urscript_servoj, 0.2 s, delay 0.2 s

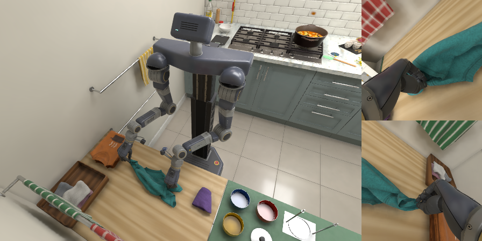R joints 3 -2 12 100 3 -55 -3, 468 -294 856, 9 -2 -100, 97 -21 9, 0, tips 15 39 125, 23 50 126, 4 48 125, -13 47 122, -28 49 109. L joints -7 10 -28 81 -18 -60 40, 475 21 806, 0 0 -100, -100 3 0, 0, tips 15 -39 125, 21 -52 126, 4 -51 125, -13 -47 122, -28 -49 109. Torso joints 672. Base. Camera 829 331 1899, -58 -33 -75, -44 90 -6
servoj([0.0505, -0.0392, 0.2138, 1.7393, 0.0510, -0.9634, -0.0583]) # right
rq_move(255) # right
set_thumb([0.015, 0.039, 0.125]) # right
set_index([0.023, 0.050, 0.126]) # right
set_middle([0.004, 0.048, 0.125]) # right
set_ring([-0.013, 0.047, 0.122]) # right
set_little([-0.028, 0.049, 0.109]) # right
servoj([-0.1290, 0.1749, -0.4933, 1.4153, -0.3117, -1.0410, 0.6928]) # left
rq_move(255) # left
set_thumb([0.015, -0.039, 0.125]) # left
set_index([0.021, -0.052, 0.126]) # left
set_middle([0.004, -0.051, 0.125]) # left
set_ring([-0.013, -0.047, 0.122]) # left
set_little([-0.028, -0.049, 0.109]) # left
set_torso([0.672])
set_base([0.000, 0.000, 0.0000])

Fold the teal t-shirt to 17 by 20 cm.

servoj([0.0493, -0.0332, 0.2125, 1.7702, 0.0629, -0.9895, -0.0737]) # right
set_thumb([0.019, 0.069, 0.111]) # right
set_index([0.019, 0.031, 0.117]) # right
set_middle([0.005, 0.040, 0.121]) # right
set_ring([-0.013, 0.048, 0.122]) # right
set_little([-0.028, 0.050, 0.109]) # right
servoj([-0.1195, 0.1594, -0.4881, 1.5057, -0.3237, -1.0867, 0.6597]) # left
set_thumb([0.019, -0.070, 0.110]) # left
set_index([0.019, -0.034, 0.118]) # left
set_middle([0.005, -0.043, 0.122]) # left
set_little([-0.028, -0.050, 0.109]) # left
set_base([0.000, 0.000, 0.0002])
